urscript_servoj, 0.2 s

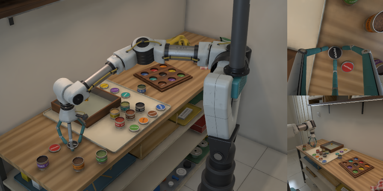R joints 95 -10 -111 60 101 -72 1, 636 175 12, 0 0 -100, 39 92 0, 57, tips 0 -34 200, 31 17 200, -30 17 200. Torso joints 305. Base. Camera -211 1107 1047, 39 -75 -54, -89 -46 0
servoj([1.6600, -0.1769, -1.9396, 1.0532, 1.7702, -1.2590, 0.0243])
rq_move(173)
set_thumb([0.000, -0.034, 0.200])
set_index([0.031, 0.017, 0.200])
set_middle([-0.030, 0.017, 0.200])
set_torso([0.305])
set_base([0.000, 0.000, 0.0000])

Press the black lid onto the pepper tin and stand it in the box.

servoj([1.6571, -0.1769, -1.9419, 1.0519, 1.7673, -1.2574, 0.0243])
rq_move(187)
set_thumb([0.000, -0.028, 0.200])
set_index([0.026, 0.014, 0.200])
set_middle([-0.025, 0.015, 0.200])
